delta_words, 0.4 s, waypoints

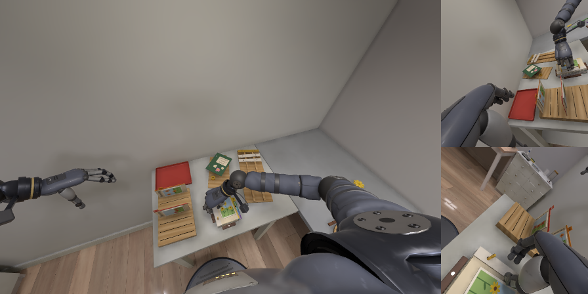R -27 703 256, -2 100 5, -94 -1 -33, 21, tips 15 29 125, 24 65 126, 7 65 125, -10 40 66, -22 39 59. L -435 490 234, 23 97 8, -64 21 -74, 96, tips 15 12 123, 21 -106 124, 4 -106 125, -13 -107 122, -28 -104 102. Base. Camera 771, 0 74 68, 100 0 0

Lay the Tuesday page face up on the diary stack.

R left 32 up 51 away 13 tipnear 1 cw 16 tipleft 1 close 9t500504500i500496500m500495500r500500501l501500500 B500500500
